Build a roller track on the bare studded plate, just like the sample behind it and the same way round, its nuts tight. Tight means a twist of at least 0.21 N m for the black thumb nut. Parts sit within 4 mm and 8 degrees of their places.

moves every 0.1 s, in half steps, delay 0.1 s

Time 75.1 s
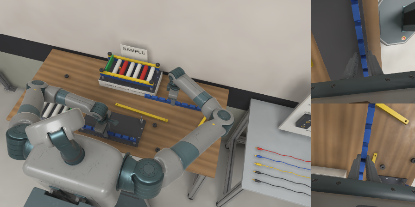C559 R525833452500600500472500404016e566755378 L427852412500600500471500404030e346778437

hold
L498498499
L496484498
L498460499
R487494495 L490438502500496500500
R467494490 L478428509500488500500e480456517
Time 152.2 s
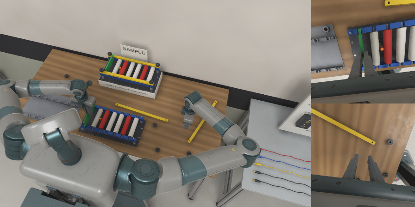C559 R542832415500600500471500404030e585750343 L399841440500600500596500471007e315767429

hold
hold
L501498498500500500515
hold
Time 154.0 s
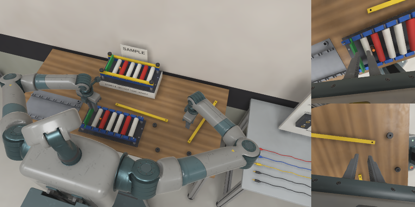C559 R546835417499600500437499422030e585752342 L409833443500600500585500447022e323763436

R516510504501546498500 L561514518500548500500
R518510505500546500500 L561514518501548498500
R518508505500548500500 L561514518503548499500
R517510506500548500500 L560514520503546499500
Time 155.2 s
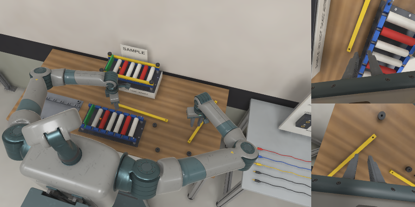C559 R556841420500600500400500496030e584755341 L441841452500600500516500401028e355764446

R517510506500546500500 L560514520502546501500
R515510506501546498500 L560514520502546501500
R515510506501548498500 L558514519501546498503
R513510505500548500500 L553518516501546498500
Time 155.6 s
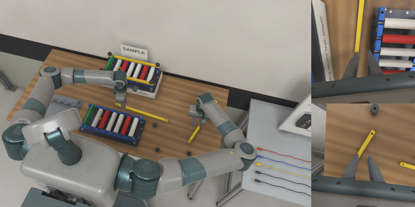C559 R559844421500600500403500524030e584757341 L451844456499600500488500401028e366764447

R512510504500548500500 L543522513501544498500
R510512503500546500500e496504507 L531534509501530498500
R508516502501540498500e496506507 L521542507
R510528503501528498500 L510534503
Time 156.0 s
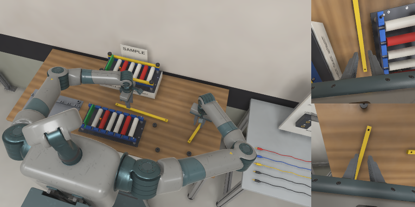C559 R561846422500600500414500550030e583759342 L459848458500600500465500406031e375765447

R510538503
R506532501
L498498499502500501500
hold
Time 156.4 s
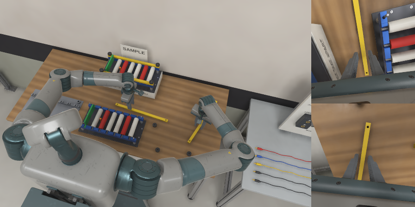C559 R563852422500600500419500558030e582761342 L460852459500600500465500406031e377767446

hold
R498498499
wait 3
L496498498
hold
hold
R496520500 L496520498
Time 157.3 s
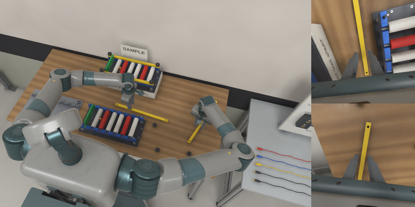C559 R563852422500600500418500558030e582761342 L460852459500600500465500406031e377767446

R495542502 L496542498
R496558500 L496560498e512528486
R498556499500500500500 L498558499e514526487
R498538499 L498540499
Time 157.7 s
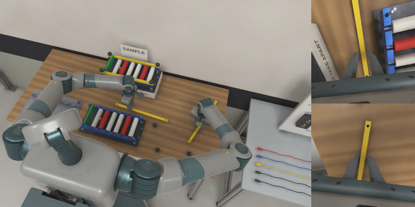C559 R563859423500600500418500558030e581764343 L460859459500600500465500406031e378770445

hold
L496504498501500498500
hold
hold
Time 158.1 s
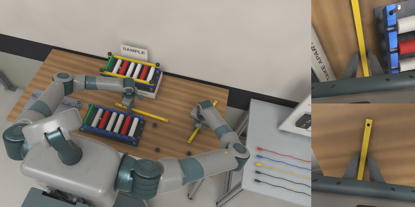C559 R563863423500600500418500558030e580766344 L460863459500600500464500407031e379772444

R498498499500500500470 L498498499500500500469
hold
hold
hold
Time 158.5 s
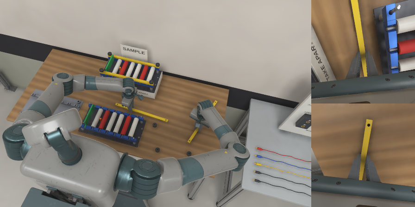C559 R563863423500600500418500558015e580766344 L460863459500600500464500407015e379772444

R496494498 L496494498
R495474497 L495476502
R488452496500498500500 L487454507
R471434496500490500500 L465438525
R449434494500478500500 L439434540
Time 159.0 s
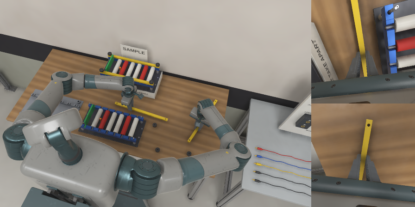C559 R562859423500600500418500557015e580765343 L459859460500600501464500407015e378771444

R425444493500466500500 L414440557
R411460490500458500500 L401450566
R403472488500454500500 L397458573e424462508
R400476489500454500500 L397460573e427462505
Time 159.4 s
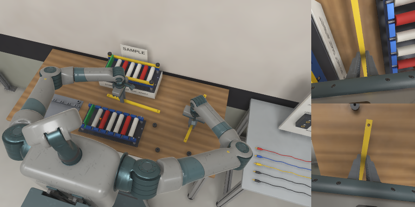C559 R550850422500600500408500540015e581762344 L445849470500600500464500407015e366764447

R398476488500454500500 L397460573e431462503
R398476488500454500500 L395460572
R398476488500454500500e481500546 L395460572
R398478488500454500500 L394458574
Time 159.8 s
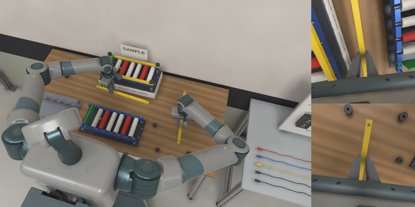C559 R533846420500600500401500514015e579763349 L428843482500600500464500407015e353758448

R398478488500454500500 L395460572
R398478488499454502500 L395460572
R398476488499454502500 L397460573
R398476488500454500500 L397460573e468470497
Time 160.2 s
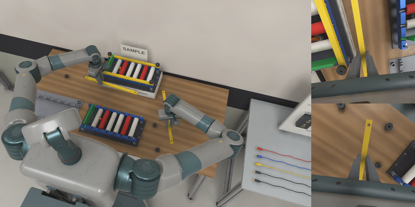C559 R516843419500600500401500486015e575764357 L410836496500600500464500407015e343753447

R398478488500454500500 L401460570
R398478488500454500500 L405466566
R400478489500454500500 L427486550
R399478486500454500500 L450508532
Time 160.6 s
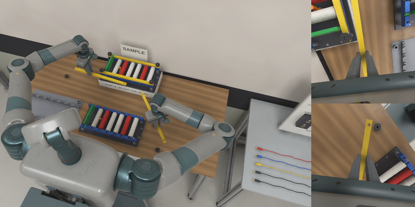C559 R498839417500600500409500460015e569765367 L394831508500600500464500407015e337748446

R399478486499454502500e442498569 L477514515
R399478486499454502500
R400476489499454502500
R401478487502454501500
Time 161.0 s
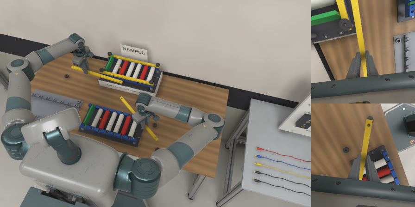C559 R481836416500600500423500436015e559765379 L389832512500600500464500407015e336749446

R401478487502454501500
R401478487502454501500 L502498496
R400478489499454502500
R401478487499454502500
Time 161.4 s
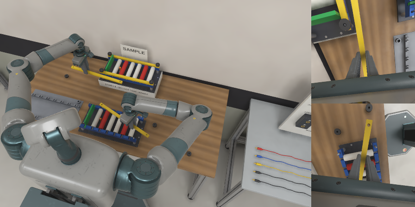C559 R464832414500600500443500418015e547765390 L389833511500600500464500407015e336749446

R407484488500454500500
R418492489502458501500
R441512492502470501500
R465528493
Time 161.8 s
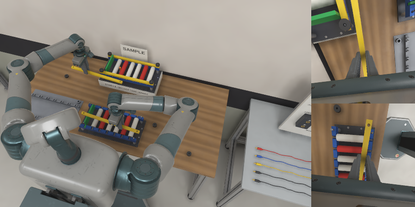C559 R448830413500600500467500406015e533764400 L389833511500600500464500407015e336749446

R485528494 L502496496
hold
hold
hold
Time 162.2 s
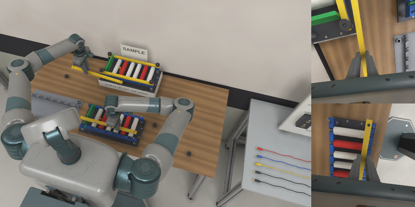C559 R445835412500600500471500404015e529767401 L389833511500600500464500407015e336749446

hold
hold
hold
R504498497 L505496496
R505498496
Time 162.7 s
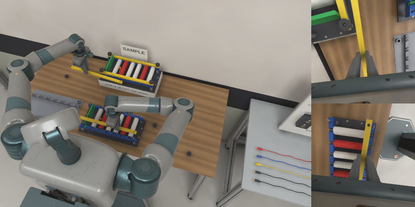C559 R445835412500600500471500404015e529767401 L389833511500600500464500407015e336749446

hold
hold
L502496496
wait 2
R497502489
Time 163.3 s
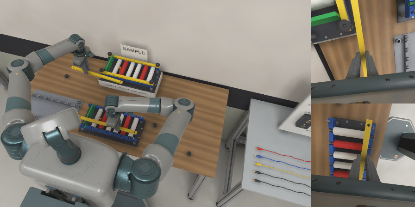C559 R445835412500600500471500404015e529767401 L389833511500600500464500407015e336749446

R495506479500498500500
R491508470
R491510469
R494514477
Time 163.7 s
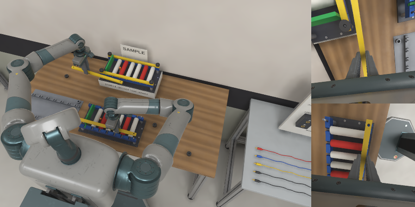C559 R444836409500600500471500404015e528768401 L389833511500600500464500407015e336749446

R497520487
R502518496
R502516501
R502516501
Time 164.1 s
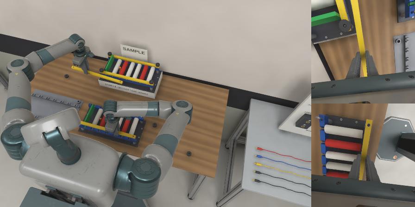C559 R443839407500600500472500404015e527771400 L389833511500600500464500407015e336749446

R501520498
R501526498
R501526498
R501520498
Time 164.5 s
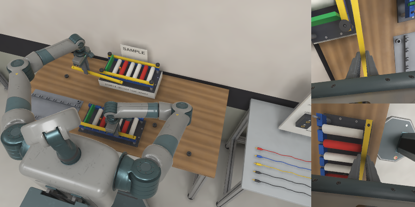C559 R443843408500600500472500404015e527773399 L389833511500600500464500407015e336749446

hold
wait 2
R500500496
R500500496501502503500
R498500495
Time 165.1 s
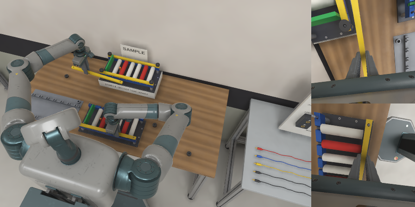C559 R443845408501600500472500404015e527774398 L389833511500600500464500407015e336749446

R498500495501502503500
hold
hold
R499498497
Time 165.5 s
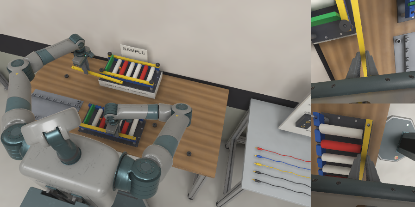C559 R443845408500600500471500404015e527775398 L390833511500600500464500407015e336749446

R501498498
R503498499499500502500
hold
hold
hold
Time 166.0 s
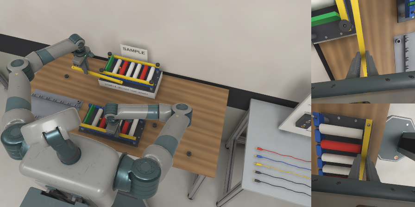C559 R443845408499600500471500404015e528774398 L389833511500600500464500407015e336749446

R501504498
R501510498
hold
R502506496501500498500
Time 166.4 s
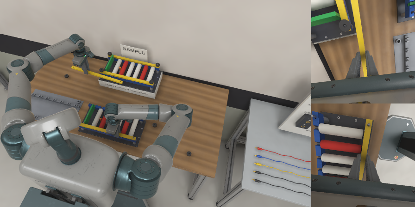C559 R443846408499600500471500404015e528775397 L389833511500600500464500407015e336749446

hold
hold
hold
R503498499499500497510
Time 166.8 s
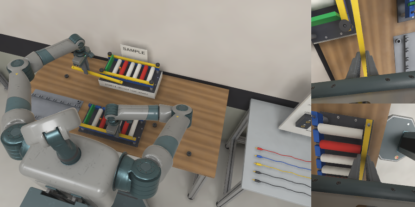C559 R443847408499600501471500404015e528775397 L389833511500600500464500407015e336749446

hold
R501498498
hold
hold
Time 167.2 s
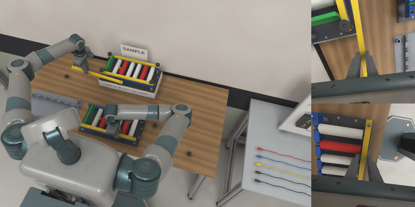C559 R443847408500600500471500404025e527775398 L389833511500600500464500407015e336749446

hold
R502494496 L503496495
R504478497 L511496479
R507458495500500500503e510470512 L520494456
R532448490 L533492427498498499500
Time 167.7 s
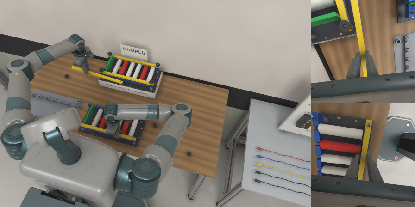C559 R443846408500600500471500404025e527775398 L390833511500600500464500407015e336749446

R560450479500498500503 L544490406498496499500
R592474471 L552490390e476500490
R610496465500500500503 L558490384498496499500e483498494
R619514460 L557490381
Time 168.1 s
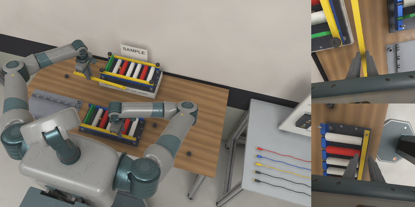C559 R451838405500600500472500404031e536769396 L396832497500600501466501406015e331749444

R619520460500500500503 L557490381498496499500
R618522459 L557490381498496499500
R619522460498500499504 L556490383
R619520460 L557490381498496499500
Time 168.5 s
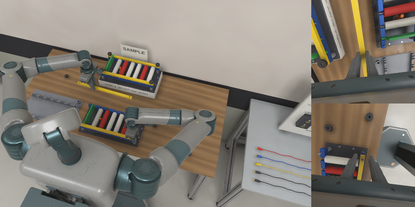C559 R471841399500600500472500404037e554767383 L405830477500600501468501405015e328749442

R619520462500500500503 L556492383
R610526465500500500500 L554498386497496501500
R600532468 L549506397
R570540478 L534522425
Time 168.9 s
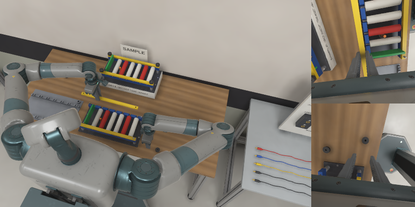C559 R491845392500600500472500404044e571764365 L415829457500600501470501405015e331752443

R540542487 L518534456
R514532494 L506530480
R504516497501500498500 L501516494
hold
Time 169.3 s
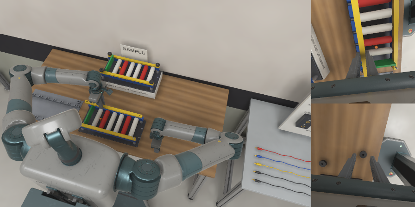C559 R501852389500600500472500404044e576764355 L419834447500600500471500404015e335756443

L499498497501500498500
hold
hold
hold
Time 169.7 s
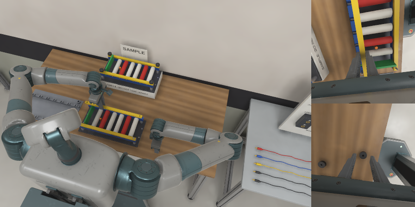C559 R501853389500600500472500404044e576765355 L419835447500600500471500404015e335757443

hold
R497498501 L498500499
L497500501
R497498501
L498498499
hold
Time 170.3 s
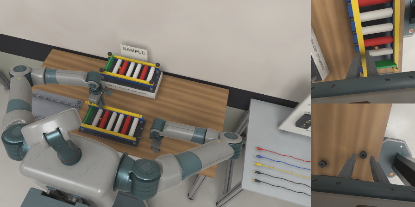C559 R501853389500600500472500404044e575765355 L419835447500600500471500404015e335757443

hold
R499518497e495504504 L503500508
R499538497 L505504516
R499552497 L510508525500498500500
R499550497 L510510525
